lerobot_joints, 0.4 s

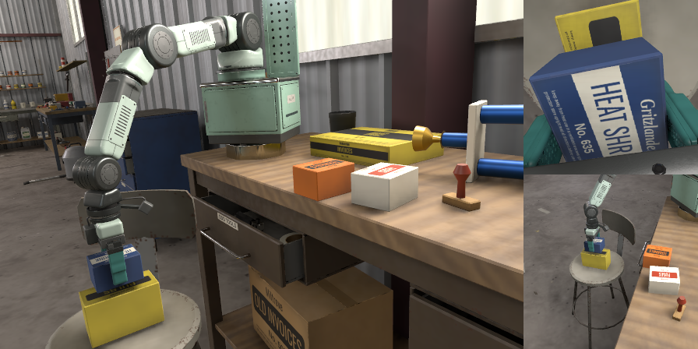R joints 11 92 3 56 -5 32 29, 558 -123 731, 0 0 -100, 59 81 0, 82. Camera 1166 509 1122, -89 -38 -24, -37 92 -8
{"j1.pos": 11.0, "j2.pos": 92.0, "j3.pos": 2.8, "j4.pos": 56.3, "j5.pos": -5.2, "j6.pos": 31.8, "j7.pos": 29.2, "grip.pos": 87}

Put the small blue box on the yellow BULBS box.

{"j1.pos": 10.9, "j2.pos": 92.6, "j3.pos": 2.8, "j4.pos": 55.7, "j5.pos": -5.1, "j6.pos": 31.7, "j7.pos": 29.2, "grip.pos": 86}
